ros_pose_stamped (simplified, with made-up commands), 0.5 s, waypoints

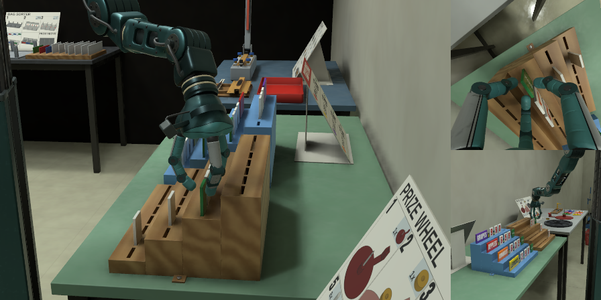R 315 -515 164, 0 0 -100, -18 98 0, 33, tips 0 -25 152, 21 12 152, -22 12 153. Base. Camera 143 -1437 519, 21 93 -30, 97 -22 -1
pose: {position: {x: 0.3152, y: -0.5149, z: 0.1639}, orientation: {x: -0.090, y: 0.996, z: 0.002, w: 0.001}}
gripper: {position: 0.0329}
thumb: {thumb_x: 0.0000, thumb_y: -0.0250, thumb_z: 0.1521}
index: {index_x: 0.0211, index_y: 0.0122, index_z: 0.1520}
middle: {middle_x: -0.0216, middle_y: 0.0125, middle_z: 0.1527}
base: {forward: 0.0000, left: 0.0000, turn_left: 0.000}

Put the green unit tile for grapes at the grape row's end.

pose: {position: {x: 0.3157, y: -0.5142, z: 0.1554}, orientation: {x: -0.090, y: 0.996, z: -0.001, w: 0.001}}
gripper: {position: 0.0325}
index: {index_x: 0.0204, index_y: 0.0122, index_z: 0.1520}
middle: {middle_x: -0.0207, middle_y: 0.0123, middle_z: 0.1526}
